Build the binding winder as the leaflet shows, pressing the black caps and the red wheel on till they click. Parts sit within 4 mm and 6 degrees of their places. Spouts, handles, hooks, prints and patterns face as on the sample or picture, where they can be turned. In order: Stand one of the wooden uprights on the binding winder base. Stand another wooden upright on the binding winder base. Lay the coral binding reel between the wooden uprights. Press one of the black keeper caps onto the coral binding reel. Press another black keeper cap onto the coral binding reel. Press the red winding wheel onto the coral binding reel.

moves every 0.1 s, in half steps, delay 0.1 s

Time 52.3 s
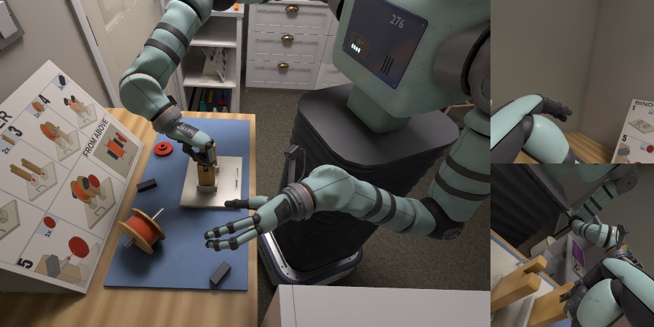C548 R481611345514597478592480468000t518537567i514541605m505537562e487541414 L494595303406535507523543588081t513510603i518411604m503411605e608619321

R504462501i500502500
R505458503i500501500
R503468503
R503482503
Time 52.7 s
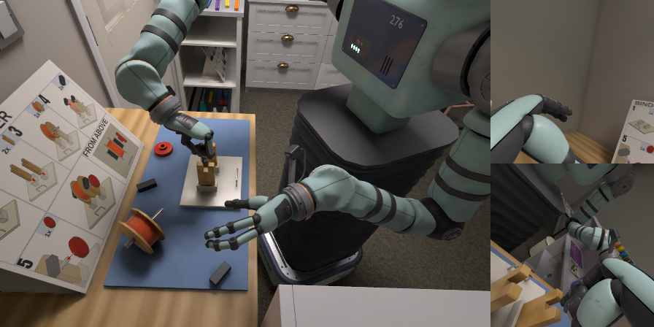C548 R482604345513597478593480468000t518537567i515539604m505537562e486535416 L494594303406534507523543587081t513510603i518411604m503411605e608619321

R501490502i500501500
hold
Ri500501500
Ri500501500
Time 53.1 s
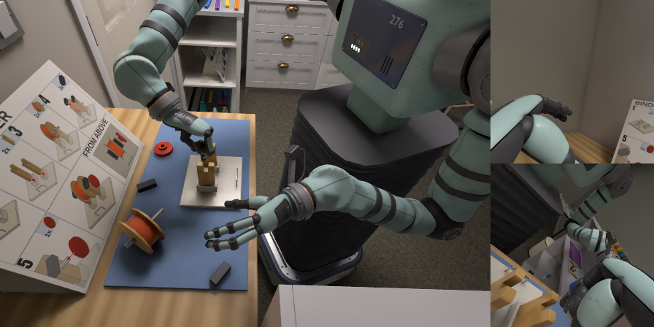C548 R481603345513597478593480468000t518537567i515538604m505537562e486535416 L494594303406534507523543588081t513510603i518411604m503411605e608619321

Ri500501500
Ri500501500
R503498503i500501500
hold
Ri500501500
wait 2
R501490504i499500500
R501484504
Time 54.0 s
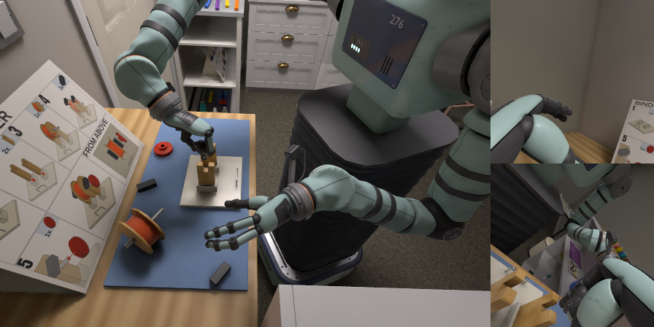C548 R481603345513597478593480468000t518537567i515538604m505537562e486535416 L494594303406534507523543587081t513510603i518411604m503411605e608619321

R502482501i500501501
R502482501i500502501
R502486501
hold
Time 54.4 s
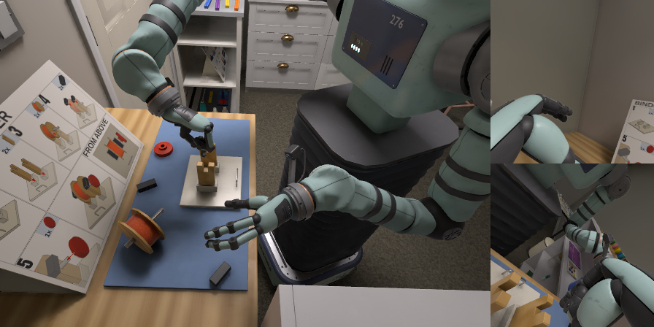C548 R481600345513597478593480468000t518537567i515538604m505537562e486532417 L494594303406534507523543587081t513510603i518411604m503411605e608619321

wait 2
Rt499500502i499503501
Rt499499513i498515503
Rt497485531i497532503
Rt496462535i499538501
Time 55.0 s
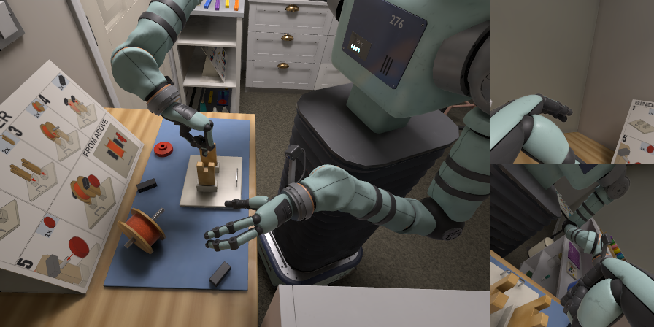C548 R481599345513597478593480468000t518537570i514543606m505537562e486532417 L494594303406534507523543587081t513510603i518411604m503411605e608619321

Rt496456524i500535497
Ri501524495
Rt499481498
hold
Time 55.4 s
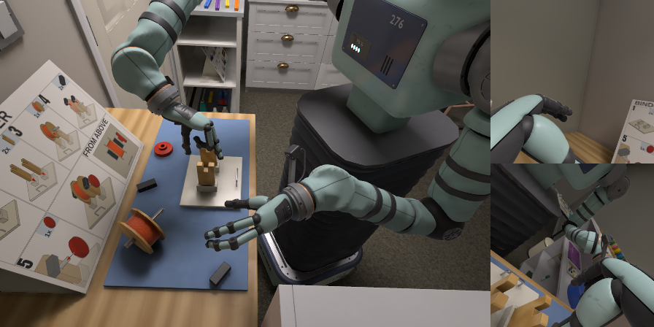C548 R481599345513597478593480468052t513495605i513583606m505537562e486532417 L494594303406534507523543588081t513510603i518411604m503411605e608619321

Rt500496499
hold
hold
hold
hold
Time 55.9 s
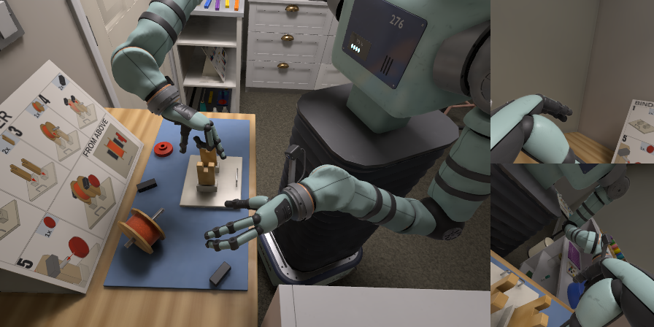C548 R481599345513597478593480468059t513489603i513585605m505537562e486532417 L494594303406534507523543588081t513510603i518411604m503411605e608619321

R499494502494504502500t500505501i500495500
R495490504487510504500t500511501i500489500
R487482504476518505500t500512501i500489500e487488549
R480474504466526504500t500512500
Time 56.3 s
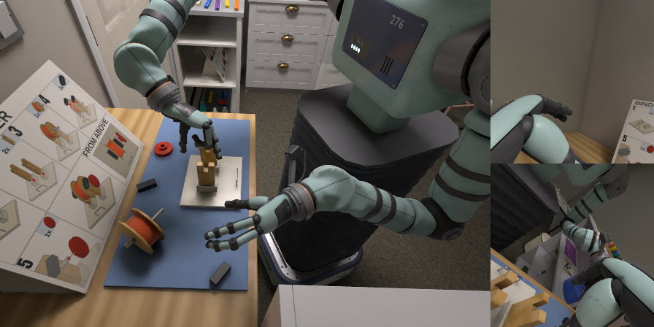C548 R480598345510595470591479464048t513496604i513577607m505537562e485531420 L494594303406534507523543588081t513510603i518411604m503411605e608619321

R476468503458532506500t500506501i500501500
R473468501454536505500t500516500i500489500m500500498
R472470498452538501500t500503500i500497500m500499500
R469472494454538499500t500512499i500487499m500500499
